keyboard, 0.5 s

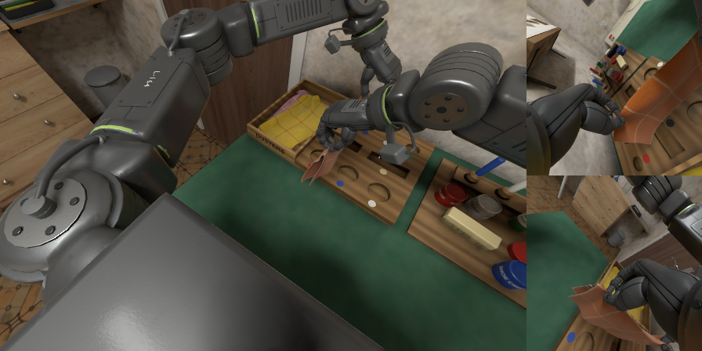R 132 317 274, 4 99 10, -77 -3 64, 0, tips 17 33 104, 18 45 102, 4 40 100, -10 50 102, -23 52 92. L 246 315 413, 8 99 10, -77 0 63, 0, tips 17 -34 104, 19 -47 104, 3 -40 101, -10 -51 102, -23 -54 92. Base. Head 34 57. Camera 1282, 0 84 54, 100 0 0

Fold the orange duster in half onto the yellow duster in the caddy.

B 81 4 0.1
